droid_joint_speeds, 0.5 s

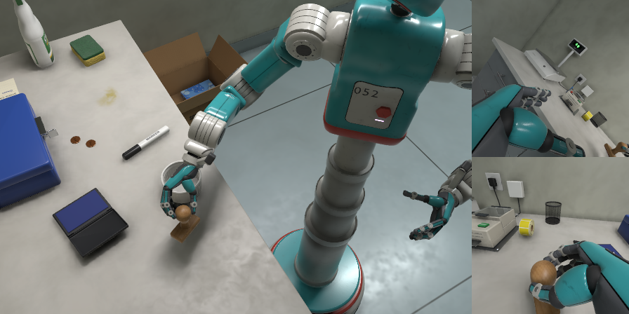R joints -6 34 20 115 25 -56 77, 361 -305 123, 65 40 -64, 52 -85 -1, 25, tips 10 14 82, 14 48 83, 3 49 83, -8 43 81, -19 44 72. L joints -29 52 -13 128 44 13 88, 261 104 147, 31 -94 10, -95 -30 11, 63, tips 10 8 81, 14 -69 82, 3 -70 83, -8 -70 80, -19 -69 68. Torso joints 470. Camera 749 -84 859, -58 -17 -79, -28 96 -1

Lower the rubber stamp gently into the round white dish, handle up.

[-0.52, -0.47, 0.52, 0.57, -0.44, -0.24, 0.28, 0.84, 0.000, 0.004, -0.002, 0.000, -0.002, 0.000, 0.000, -0.002, 0.000, 0.000, -0.006, -0.002, 0.000, 0.000, 0.000, 0.01, 0.00, 0.00, 0.00, 0.00, 0.00, 0.00, 0.00, 0.000, 0.000, 0.000, 0.000, 0.000, 0.000, 0.000, 0.000, 0.000, 0.000, 0.000, 0.000, 0.000, 0.000, 0.000, 0.000]
